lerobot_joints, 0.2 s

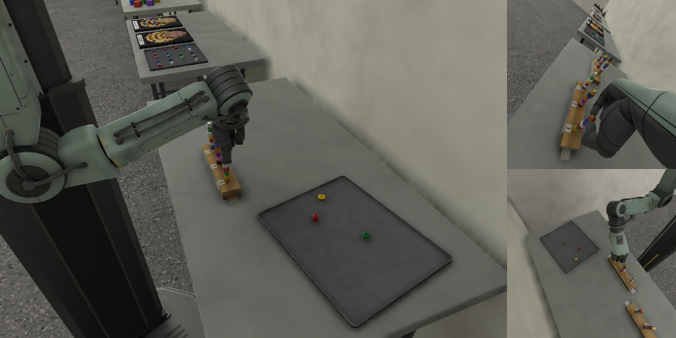R joints -70 -10 115 35 -91 -65, 77 352 105, 0 0 -100, -78 63 0, 5, tips 22 38 129, 24 72 131, 8 52 88, -13 49 79. Torso joints 772. Base. Camera 635 -65 594, -59 53 -61, 69 73 -3
{"j1.pos": -70.2, "j2.pos": -9.7, "j3.pos": 115.3, "j4.pos": 34.6, "j5.pos": -91.3, "j6.pos": -65.4, "grip.pos": 4, "thumb_x.pos": 21.8, "thumb_y.pos": 38.0, "thumb_z.pos": 128.6, "index_x.pos": 24.1, "index_y.pos": 71.9, "index_z.pos": 130.5, "middle_x.pos": 8.1, "middle_y.pos": 51.9, "middle_z.pos": 88.2, "ring_x.pos": -13.4, "ring_y.pos": 48.5, "ring_z.pos": 79.0, "t1.pos": 771.8, "forward.pos": 0.0, "left.pos": 0.0, "turn_left.pos": 0.0}

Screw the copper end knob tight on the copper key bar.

{"j1.pos": -70.3, "j2.pos": -9.7, "j3.pos": 115.4, "j4.pos": 34.5, "j5.pos": -91.3, "j6.pos": -65.2, "grip.pos": 2, "thumb_x.pos": 21.6, "thumb_y.pos": 38.3, "thumb_z.pos": 128.4, "index_x.pos": 24.7, "index_y.pos": 65.8, "index_z.pos": 130.6, "middle_x.pos": 8.1, "middle_y.pos": 52.0, "middle_z.pos": 89.5, "ring_x.pos": -13.4, "ring_y.pos": 48.8, "ring_z.pos": 80.2, "t1.pos": 771.7, "forward.pos": 0.0, "left.pos": 0.0, "turn_left.pos": 0.0}
